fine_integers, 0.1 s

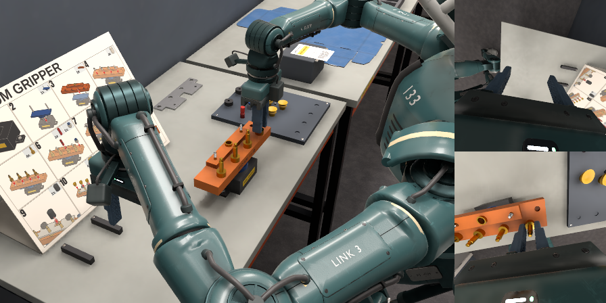R 432 -86 93, 0 0 -100, 0 -100 0, 18. L 435 362 171, 1 1 -100, 100 -2 1, 76. Base. Camera 75 758 699, 37 -71 -60, -89 -46 0
43226,-8600,9259,-31399,-56,-14,1768,43495,36193,17139,-22416,-21970,-290,7590,0,0,0

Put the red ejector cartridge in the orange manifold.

43230,-8597,9670,-31394,-56,-23,2368,43500,36189,17142,-22417,-21970,-291,7590,-10,-11,-3
